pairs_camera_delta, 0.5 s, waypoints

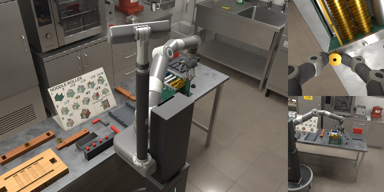R 334 -143 2045, -1 80 59, -27 -57 77, 19, tips 0 -24 175, 30 95 176, 0 18 177, -30 99 175. Base. Camera 2115, 1 -81 -59

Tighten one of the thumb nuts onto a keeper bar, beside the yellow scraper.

position x=-2 y=+1 z=+1 rotation rx=-0.5 ry=+48.3 rz=+35.8 grip=-15 thumb thumb_x=+0 thumb_y=+18 thumb_z=-7 index index_x=+0 index_y=+0 index_z=+0 middle middle_x=+0 middle_y=-25 middle_z=-11 ring ring_x=+0 ring_y=+0 ring_z=+0 | base forward=+0 left=+0 turn_left=+0.0
